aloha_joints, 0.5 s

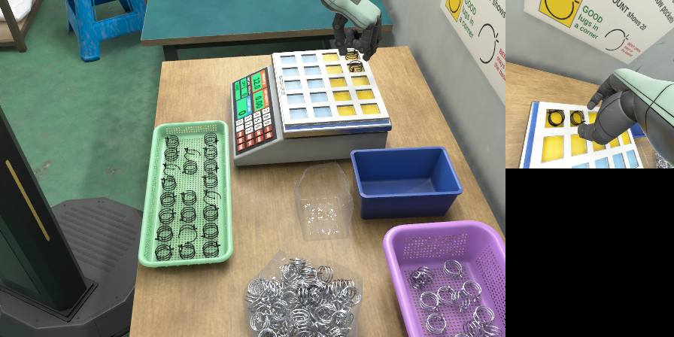R joints 60 49 50 -20 -67 34, 433 -711 168, -1 -1 -100, -2 -100 1, 20, tips 19 29 149, 20 84 150, 8 52 89, -13 49 80. Torso joints 654. Base. Camera -580 -956 822, 62 33 -71, 43 -90 -4
[1.048, 0.857, 0.868, -0.353, -1.168, 0.586, 0.18, 0.019, 0.029, 0.149, 0.020, 0.084, 0.150, 0.008, 0.052, 0.089, -0.013, 0.049, 0.080, 0.654, 0.000, 0.000, 0.000]

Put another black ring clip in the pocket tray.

[1.100, 0.626, 1.345, -0.325, -1.407, 0.501, 0.17, 0.019, 0.028, 0.149, 0.020, 0.084, 0.150, 0.008, 0.052, 0.088, -0.013, 0.049, 0.079, 0.654, 0.000, 0.000, 0.000]
